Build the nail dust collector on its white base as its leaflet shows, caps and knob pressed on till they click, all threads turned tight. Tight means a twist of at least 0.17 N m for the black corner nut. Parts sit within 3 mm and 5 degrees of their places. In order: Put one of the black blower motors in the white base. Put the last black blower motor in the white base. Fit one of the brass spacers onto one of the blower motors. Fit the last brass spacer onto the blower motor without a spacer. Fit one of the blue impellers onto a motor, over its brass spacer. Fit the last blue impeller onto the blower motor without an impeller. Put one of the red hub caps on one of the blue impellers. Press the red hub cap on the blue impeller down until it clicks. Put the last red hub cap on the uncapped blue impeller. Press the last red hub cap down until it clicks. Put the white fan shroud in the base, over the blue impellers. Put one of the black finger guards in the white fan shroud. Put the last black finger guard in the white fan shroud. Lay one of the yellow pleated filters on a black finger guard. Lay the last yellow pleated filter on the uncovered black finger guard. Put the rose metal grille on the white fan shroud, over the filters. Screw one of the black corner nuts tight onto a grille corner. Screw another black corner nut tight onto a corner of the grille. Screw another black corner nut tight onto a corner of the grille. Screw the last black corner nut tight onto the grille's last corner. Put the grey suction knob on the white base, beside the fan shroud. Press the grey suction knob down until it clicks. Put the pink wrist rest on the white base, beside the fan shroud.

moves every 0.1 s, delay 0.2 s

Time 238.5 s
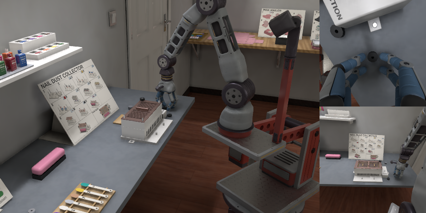C524 R506680671500600500418500557030t519478647i518523647m482523646r482477646e553542641

Ri500495500m500495500r500505500
Rt500501499i500498499m500499500r500501500
Rt500505498i500493497m500496498r500504498
Rt500508497i500489496m500492497r500508497
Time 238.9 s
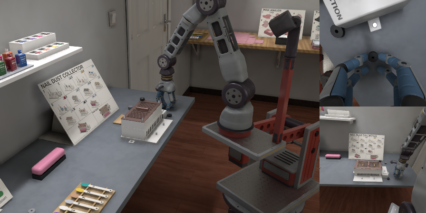C524 R506680671500600500418500557021t519483647i518519647m482517646r482483646e553542641

Rr500507497
Ri500489496r500505498
hold
Ri500489497r500501500
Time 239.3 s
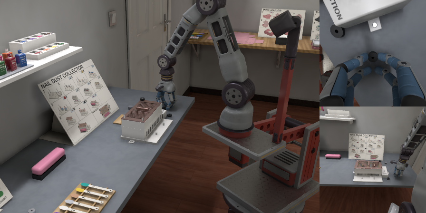C524 R506680671500600500418500557019t519483647i518518646m482511644r482490644e553542641

hold
R500499500
R500491500500499500500
R499483498500495500500
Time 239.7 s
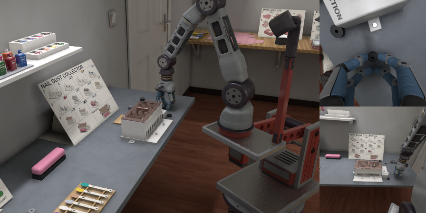C524 R506680671500600500418500557019t519483647i518518647m482509644r482492643e553542641

R498474493501484500500
R496471487500473500500
R495471482500463500500
R494475480500457500500
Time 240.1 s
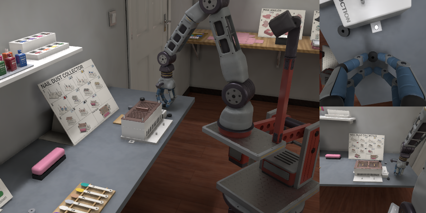C524 R505674670500600500413500550019t519483647i518518647m482509644r482492643e558540638

R494477478500454500500
R494479479499454499500
R494480479499454499500
R494481479500454500500
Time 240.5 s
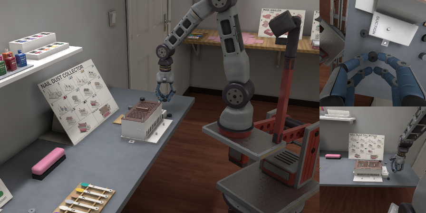C524 R503663663500600501400500496019t519483647i518518647m482509644r482492643e565537630

R495481478500454501500
R495483478499455500500
R494485479499455500500
R493487479500454500500
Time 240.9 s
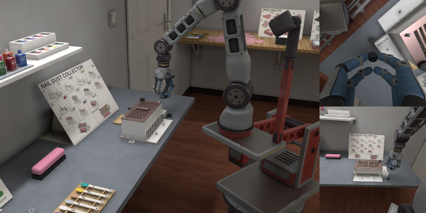C524 R501655654500600501422500437019t519483647i518518647m482509644r482492643e571535626

R494489479500454500500
R494490478500454499500
R495492479499454499500
R494493478499454500500
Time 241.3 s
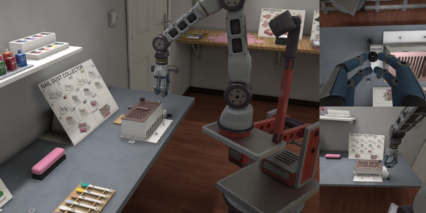C524 R499650645500600501474500403019t519483647i518518647m482509644r482492643e574535623

R494495479499454500500
R494496478500455500500
R495497479500455500500
R495497479499455500500
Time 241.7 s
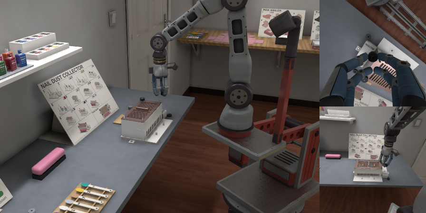C524 R496647637500600500537500407019t519483647i518518647m482509644r482492643e575535621

R495499481499458500500
R495502483499463500500
R496506487500473501500
R498509492500483501500
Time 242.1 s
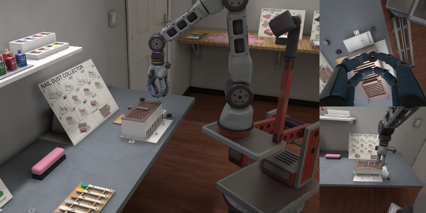C524 R494646628500600500584500445019t519483647i518518647m482509644r482492643e574535620

R500508497
hold
R500501500500500500500
hold
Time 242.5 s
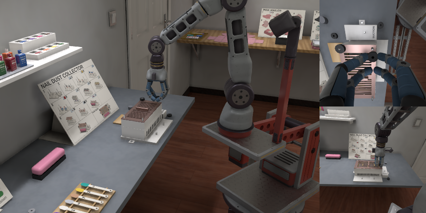C524 R493649625500600500595500470019t519483647i518518647m482509644r482492643e572535620

hold
R500500501
R501500503
R502501505
R502501506500500499500
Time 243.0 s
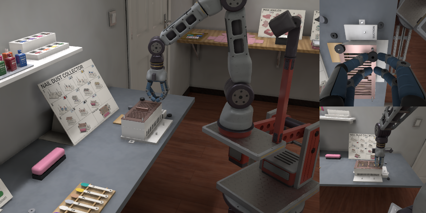C524 R493649625500600500595500470019t519483647i518518647m482509644r482492643e572535620

R502501506
R501501505
R501502503
hold
